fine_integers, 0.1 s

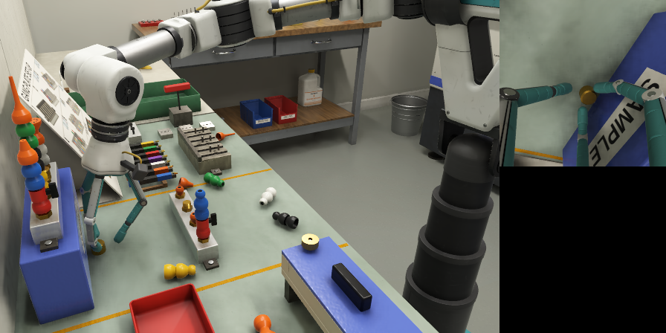R 718 -236 26, 21 -3 -98, 97 -12 21, 35, tips 0 -24 199, 21 12 199, -21 12 200. Base. Camera 796 452 510, -44 -77 -47, -87 50 -1
71807,-23553,2592,22276,19762,2072,3548,0,-2393,19911,2115,1238,19941,-2081,1192,19965,0,0,0

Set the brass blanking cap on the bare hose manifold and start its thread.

72012,-23594,1843,22251,19758,2105,3585,0,-2412,19915,2142,1198,19883,-2120,1241,19907,17,0,0
